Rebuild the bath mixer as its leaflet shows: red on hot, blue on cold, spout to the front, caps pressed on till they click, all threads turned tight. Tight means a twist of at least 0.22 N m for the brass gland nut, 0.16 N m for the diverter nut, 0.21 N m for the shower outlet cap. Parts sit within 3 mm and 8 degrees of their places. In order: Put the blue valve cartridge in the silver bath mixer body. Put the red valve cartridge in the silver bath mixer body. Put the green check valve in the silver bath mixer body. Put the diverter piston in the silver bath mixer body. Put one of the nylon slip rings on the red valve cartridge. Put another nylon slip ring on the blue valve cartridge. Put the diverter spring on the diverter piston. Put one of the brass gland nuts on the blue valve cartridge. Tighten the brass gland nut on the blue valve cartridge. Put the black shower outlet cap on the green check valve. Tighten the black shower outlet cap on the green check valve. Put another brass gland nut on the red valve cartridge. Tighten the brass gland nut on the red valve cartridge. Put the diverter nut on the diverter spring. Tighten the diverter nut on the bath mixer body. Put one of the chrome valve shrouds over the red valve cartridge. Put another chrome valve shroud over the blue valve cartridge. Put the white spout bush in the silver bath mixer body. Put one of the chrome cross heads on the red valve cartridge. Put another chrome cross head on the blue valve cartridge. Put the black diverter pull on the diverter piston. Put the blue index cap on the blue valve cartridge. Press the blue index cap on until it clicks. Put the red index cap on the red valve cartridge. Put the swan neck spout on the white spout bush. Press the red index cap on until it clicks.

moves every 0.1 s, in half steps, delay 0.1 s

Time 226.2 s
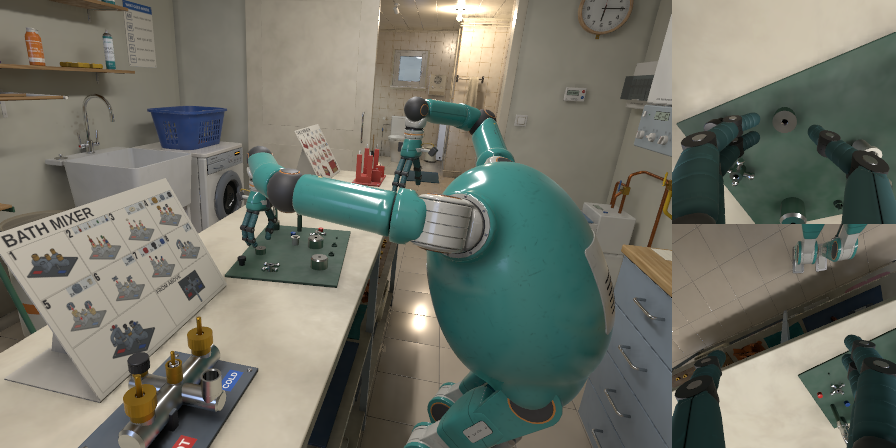C519 R559575572500600500444500417126t500425646i512574647m488574647e623527610 L450612533499600498552502586051t500534646i512467647m488466647e478557465

L502532501t500495500i500506500m500506500
L500522500t500495500i500506500m500506500
Lt500495500i500506500m500506500
Lt500495500i500506500m500506500
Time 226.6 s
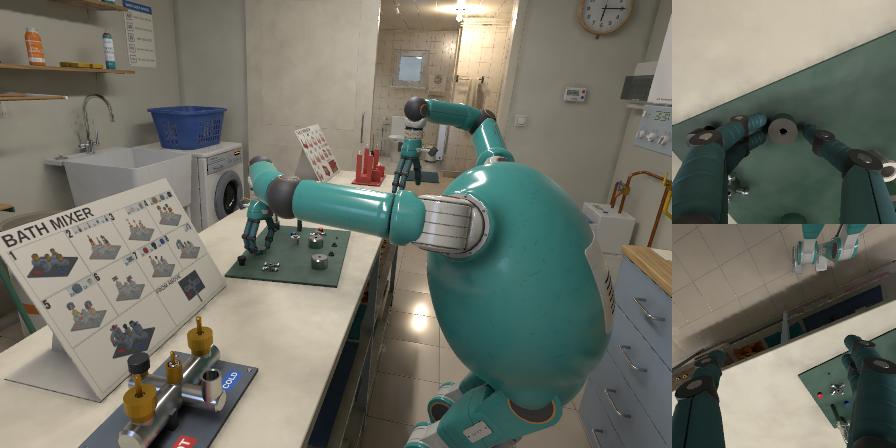C519 R559575572500600500444500417126t500425646i512574647m488574647e623527610 L450618534499600498552502585038t500529646i512474647m488473647e478560465

Lt500495500i500506500m500506500
Lt500495500i500506500m500506500
Lt500495500i500506500m500506500
Lt500499500i500501500m500503500
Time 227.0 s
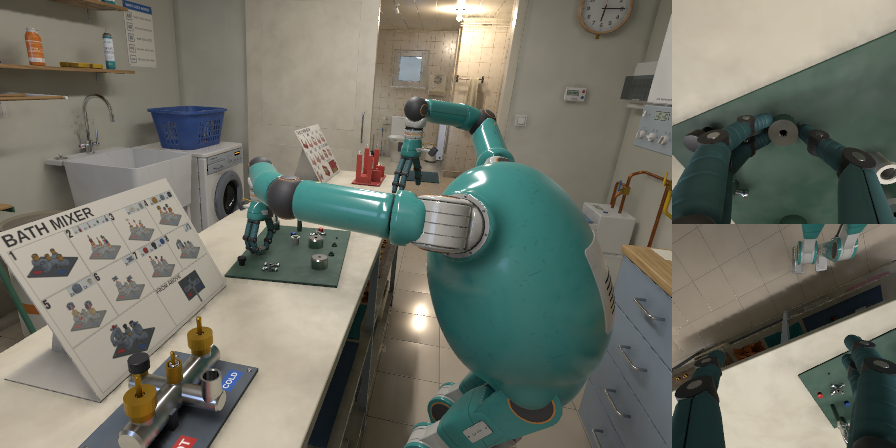C519 R559575572500600500444500417126t500425646i512574647m488574647e623527610 L450618534499600498552502585026t500523646i512480647m488480647e478560465

Lt500491497i500507497m500507497
Lt500483493i500514494m500513494
L500492500t500476489i500518492m500518492
L500482500t500477490i500517493
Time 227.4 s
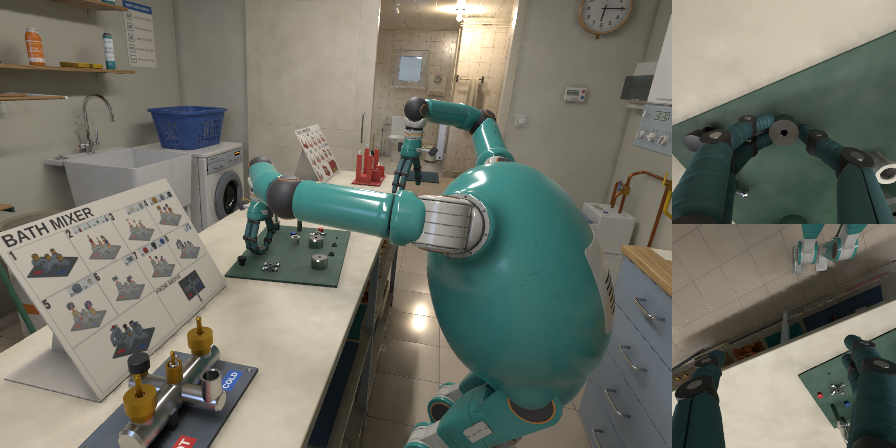C519 R559575572500600500444500417126t500425646i512574647m488574647e623527610 L450618534499600498552502585023t500522646i512482647m488482647e478560465

L500466500m500517494
L501458498
L500460500
L500472500
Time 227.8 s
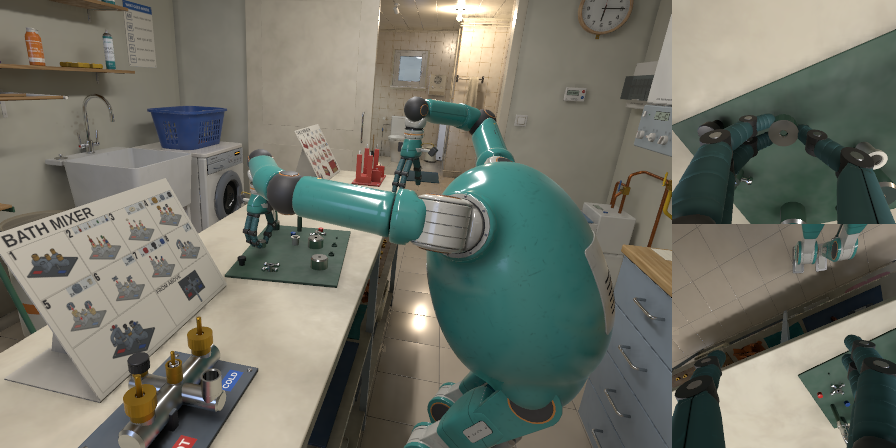C519 R559575572500600500444500417126t500425646i512574647m488574647e623527610 L450612534499600498552502585022t500521645i512482646m488482646e478557465

L500488500
L500496500
hold
hold
L501494489500494500500
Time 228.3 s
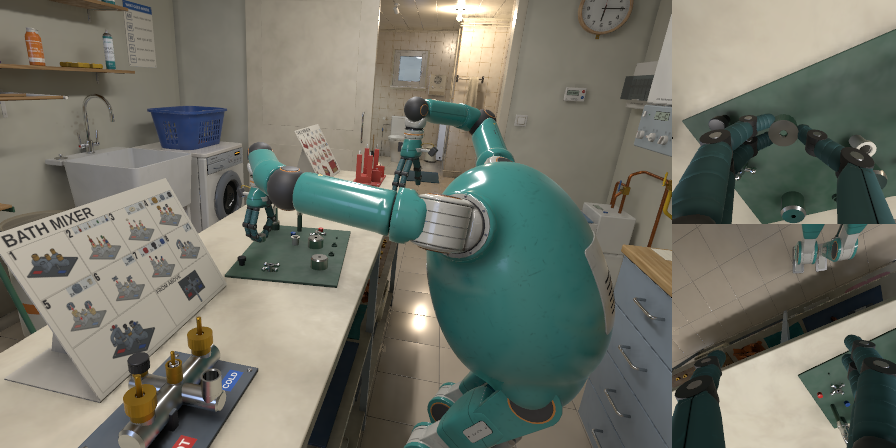C519 R559575572500600500444500417126t500425646i512574647m488574647e623527610 L450608533499600498552502585022t500521645i512482646m488482646e478555465

L501488476502484501500
L498482454502466501500
L497480434500448500500
L496480418498434499500
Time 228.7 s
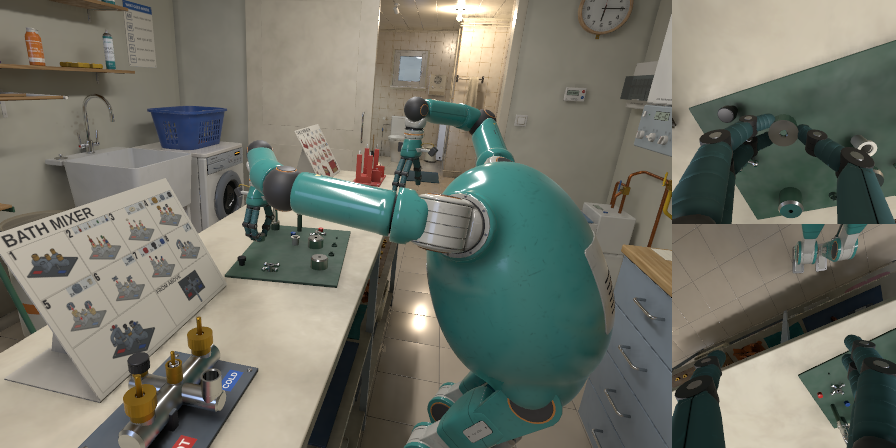C519 R559575572500600500444500417126t500425646i512574647m488574647e623528610 L450606528499600499540501592022t500521645i512482646m488482646e476554459

L497482411500428500500e488482412
L497482411500424500500
L497484411501422498500
L498486410501422498500
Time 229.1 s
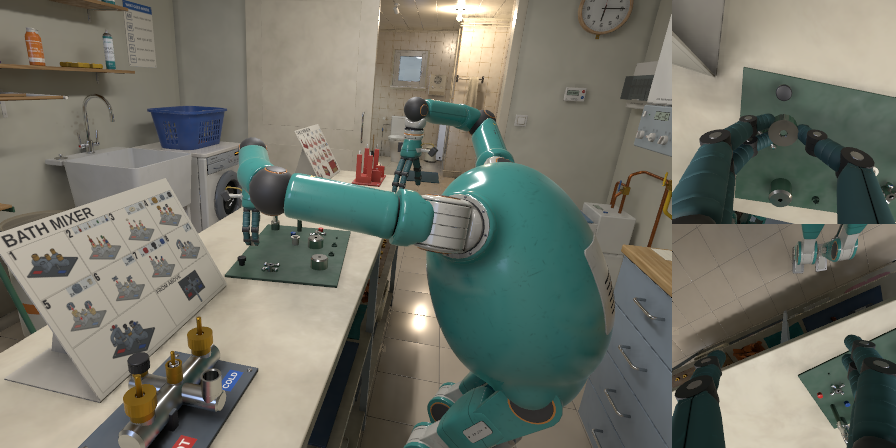C519 R559575572500600500444500417126t500425646i512574647m488574647e623528610 L449602510499600499489501599022t500521645i512482646m488482646e474551440

L498486410500422500500
L498486410498424499500
L497484411499424497500
L497486411501422498500
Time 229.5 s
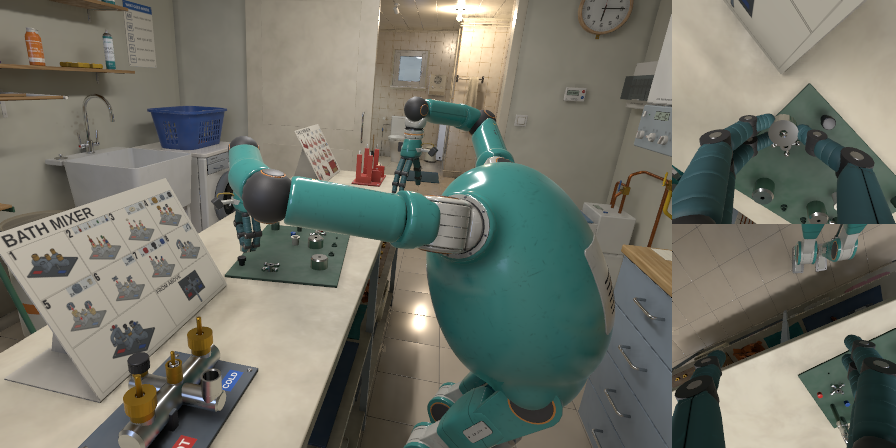C519 R559575572500600500444500417126t500425646i512574647m488574647e623528610 L448599491500600499437501578022t500521645i512482646m488482646e476548421

L497486411500422500500
L498486410500422500500
L497486411500424500500e535478433
L497486411498424499500
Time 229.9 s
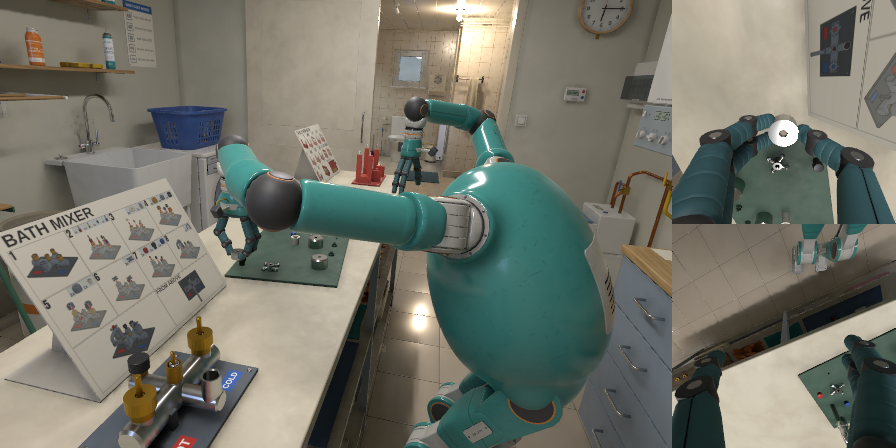C519 R559575572500600500444500417126t500425646i512574647m488574647e623528610 L448596471501600500405501530022t500521645i512482646m488482646e482545405

L497484411501422498500
L498486410501422498500
L498486410500424500500
L498486410498424499500
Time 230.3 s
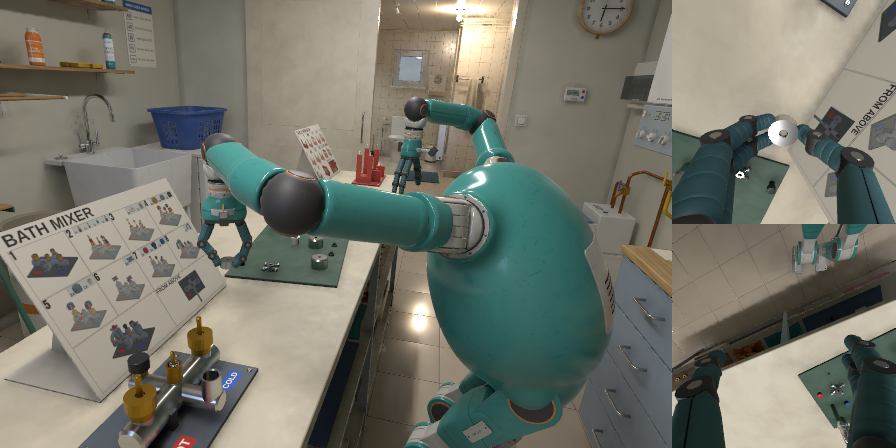C519 R559575572500600500444500417126t500425646i512574647m488574647e623528610 L447593452501600502404502473022t500521645i512482646m488482646e491542391

L497486411500424500500
L497486411500422500500
L497486411500424500500
L498484410500424500500
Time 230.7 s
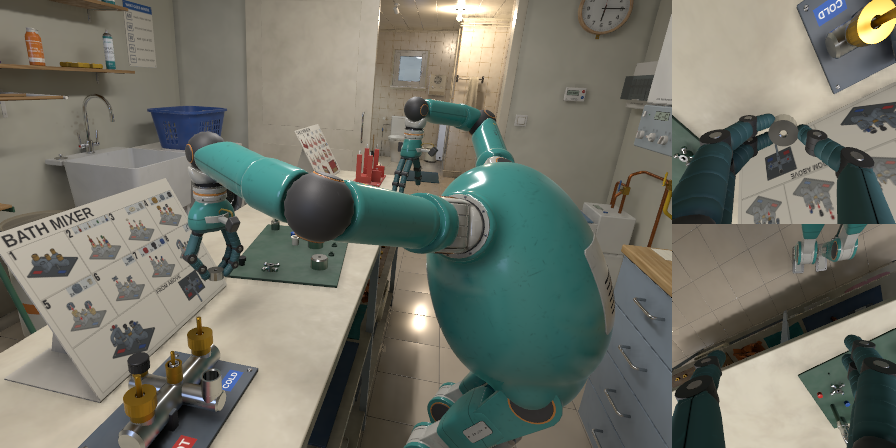C519 R559575572500600500444500417126t500425646i512574647m488574647e623528610 L446590433500600502434502425022t500521645i512482646m488482646e501539380

L498484410500424500500
L497486411500424500500
L497486411500422500500e534500477
L498486410500422500500e532500480
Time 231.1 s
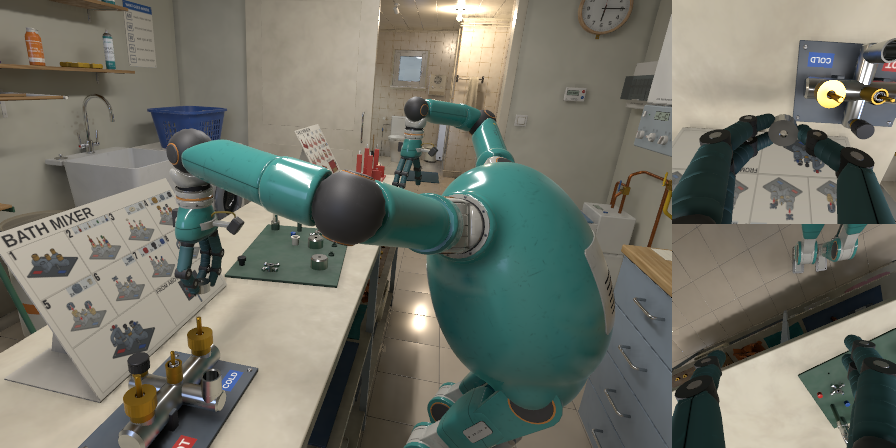C519 R559575572500600500444500417126t500425646i512574647m488574647e623528610 L445587413499600503485502401022t500521645i512482646m488482646e510537374

L497486411500424500500
L499490411500424500500
L499496412500426500500
L497506416500432500500
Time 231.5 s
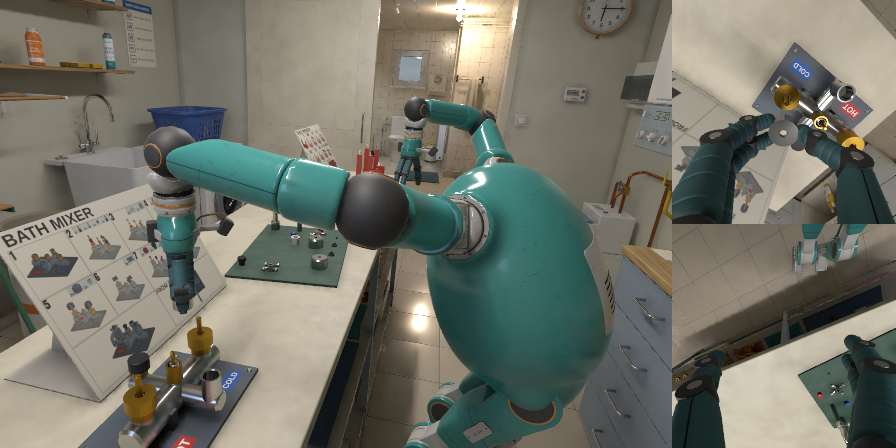C519 R559575572500600500444500417126t500425646i512574647m488574647e623528610 L445584394498600502542503409022t500521645i512482646m488482646e517536370

L496512427500440500500
L500514446498458499500
L500512469498474499500e504504495
L498508486
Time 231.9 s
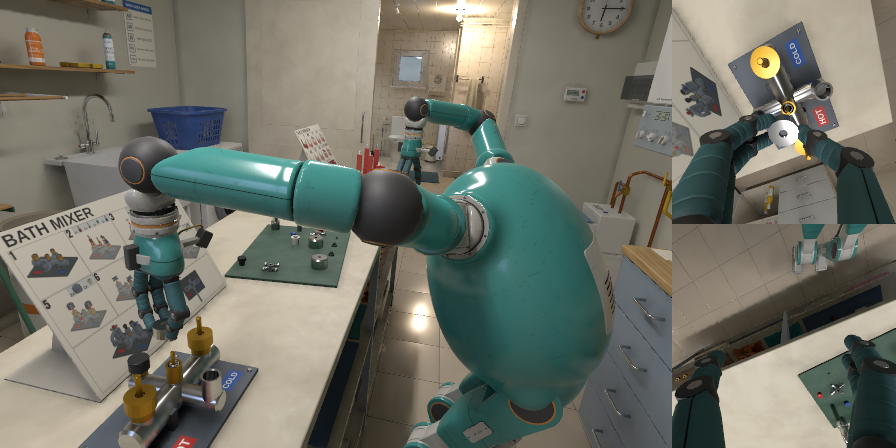C519 R559575572500600500444500417126t500425646i512574647m488574647e623528610 L444586378498600502576503436022t500521645i512482646m488482646e520535369

L499502497499498502500
hold
hold
L500500500
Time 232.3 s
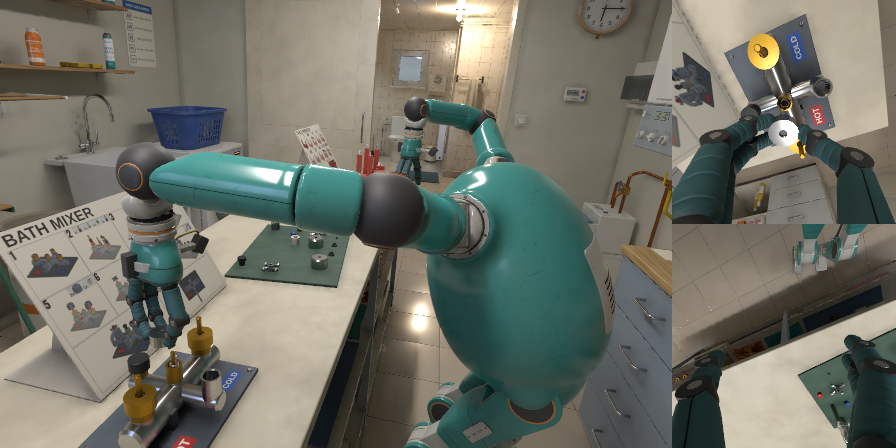C519 R559575572500600500444500417126t500425646i512574647m488574647e623528610 L444587377497600501580503440022t500521645i512482646m488482646e520535368

hold
L503504504
L506508510
L509516513503500499500
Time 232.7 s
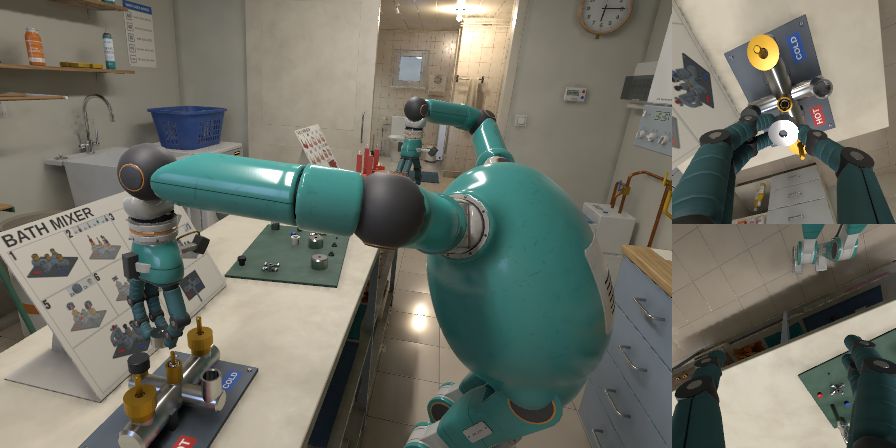C519 R559575572500600500444500417126t500425646i512574647m488574647e623528610 L444588377497600501580503439022t500521645i512482646m488482646e520535368

L509528513
L507532508
L503526504
L500524500
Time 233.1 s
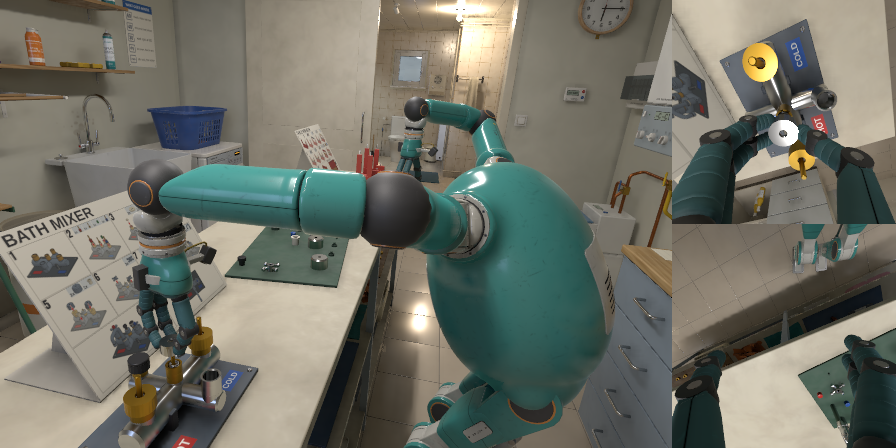C519 R559575572500600500444500417126t500425646i512574647m488574647e623528610 L446594379498600502580503439022t500521645i512482646m488482646e522535367

L499530502
L499532502
L500526500
L500514500
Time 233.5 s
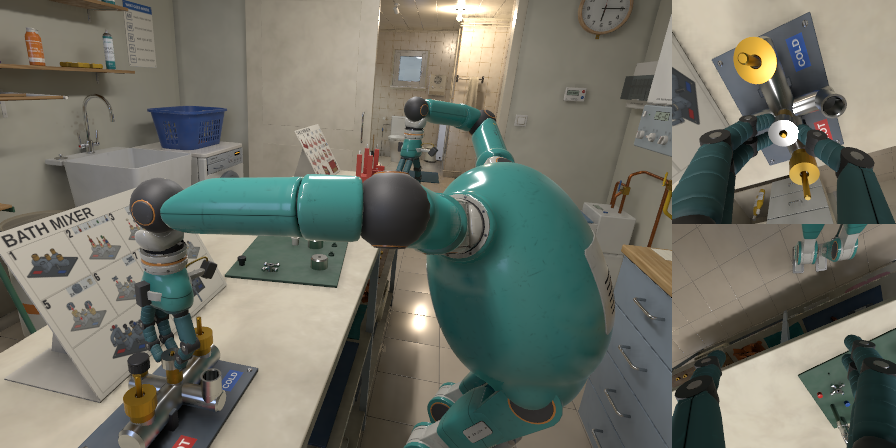C519 R559575572500600500444500417126t500425646i512574647m488574647e623528610 L446600380498600502580503439022t500521645i512482646m488482646e522535368

L500506500
hold
hold
L500504500500532500500
L498504499500566500500e498508499
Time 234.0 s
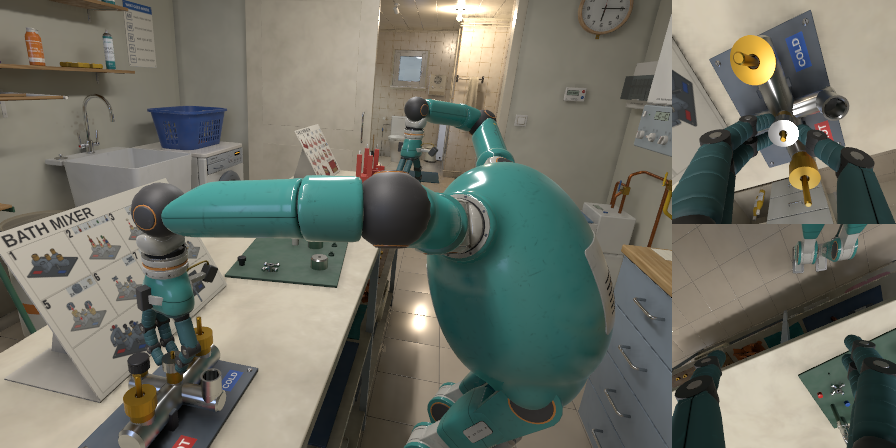C519 R559575572500600500444500417126t500425646i512574647m488574647e623528610 L446601380497600502580503440022t500521645i512482646m488482646e522535368

L498504499500592500500
L498504499500606500500
L498504499500612500500
L498504499500614500500e494510499
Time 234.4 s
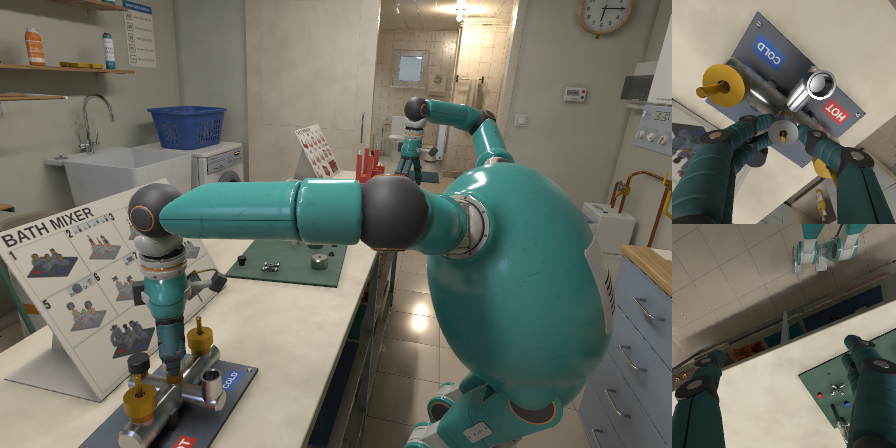C519 R560575572500600500444500417126t500425646i512574647m488574647e623528610 L446601380499600503530504405022t500521645i512482646m488482646e521536368

L498504499500616500500
L498502499500614500500
L498504499500614500500
L498504499500614500500
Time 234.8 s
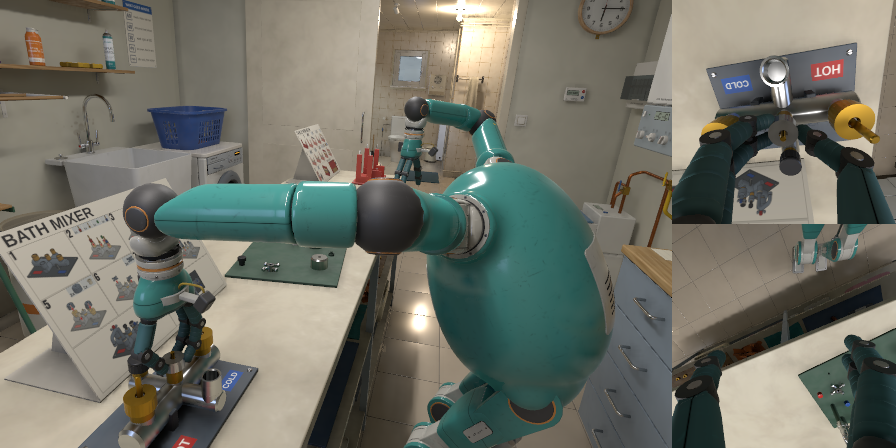C519 R559575572500600500444500417126t500425646i512574647m488574647e623528610 L446601380501600503450503414022t500521645i512482646m488482646e520537368

L498502499500614500500e496508500
L497504501500614500500
L497504501502614501500
L500502500502614501500
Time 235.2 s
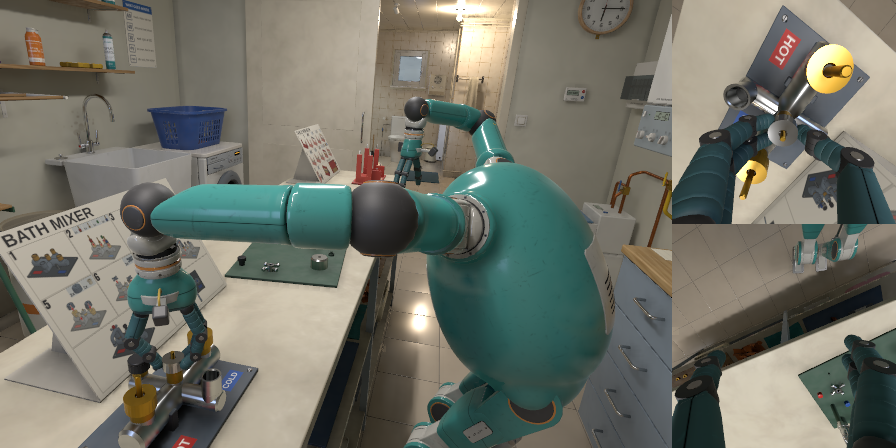C519 R559575572500600500444500417126t500425646i512574647m488574647e623528610 L446601380503600502402503479022t500520645i512482646m488482646e518538368

L500502500500614500500e501506498
L500504500499614502500
L500502500499614502500
L500502500500614500500
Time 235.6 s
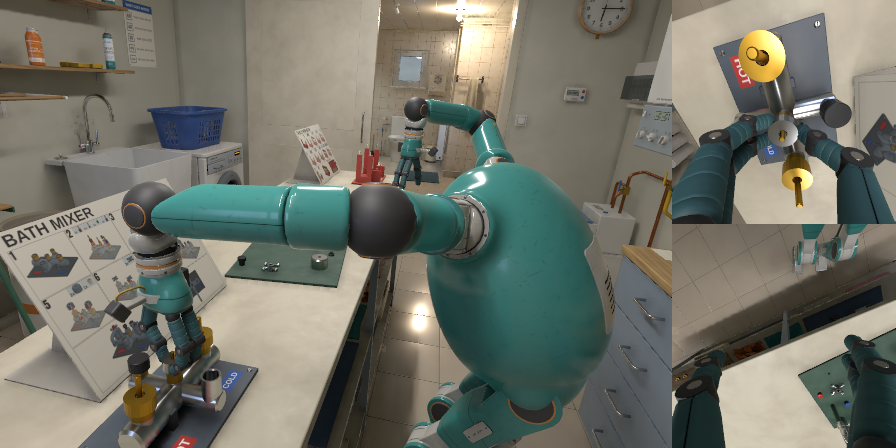C519 R559575572500600500444500417126t500425646i512574647m488574647e623528610 L446601380503600500419502559022t500521645i512482646m488482646e518539368

L500502500500614500500
L500502500502614501500e504506495
L500502500502614501500
L500502500500614500500
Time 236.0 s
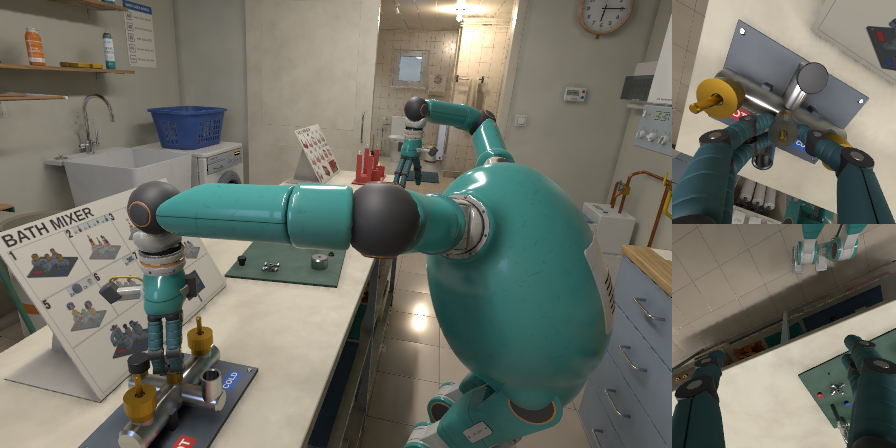C519 R559575572500600500444500417126t500425646i512574647m488574647e623528610 L446601380501600498489502599022t500521645i512482646m488482646e519539368

L500502500500614500500
L500502500500614500500e505508494
L500502500502614501500
L500502500502612501500
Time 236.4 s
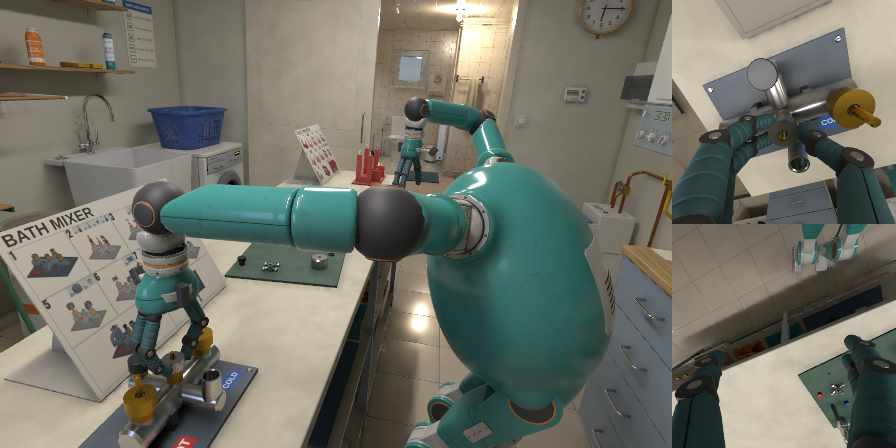C519 R559575572500600500444500417126t500425646i512574647m488574647e623528610 L446601380499600498566503575022t500521645i512482646m488482646e520540367

L500502500500606500500
L500502500500594500500e501506498
L500502500500558500500
hold
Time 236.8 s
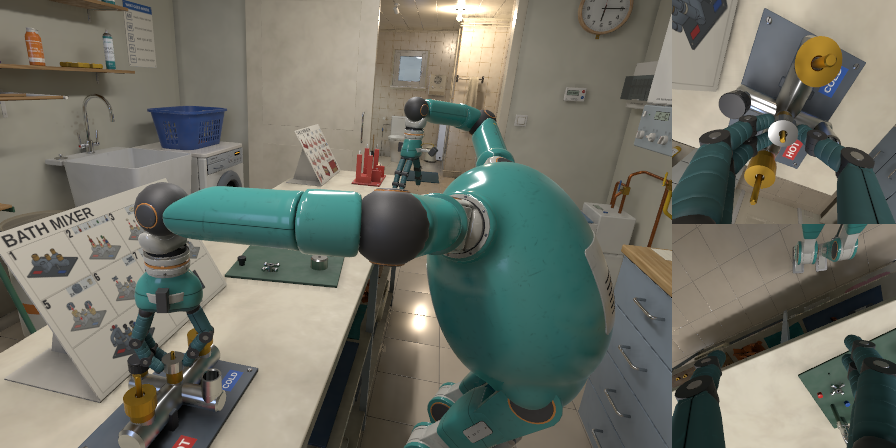C519 R559575572500600500444500417126t500425646i512574647m488574647e623528610 L446601380497600499600503507022t500521645i512482646m488482646e521540366

hold
L500502500501500498500
hold
hold
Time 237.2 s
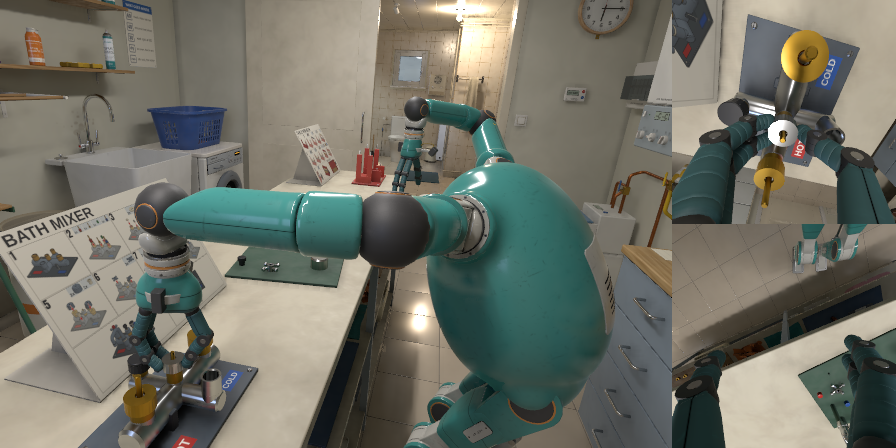C519 R559575572500600500444500417126t500425646i512574647m488574647e623528610 L446601380497600500600503498022t500521645i512482646m488482646e522541366

Lt500483494i500513496m500513495
L499502502500492500500t500494498i500504499m500505499
L499502502500466500500t500501500i500499500m500499500
L499504502500434500500t500502500i500498500m500498500
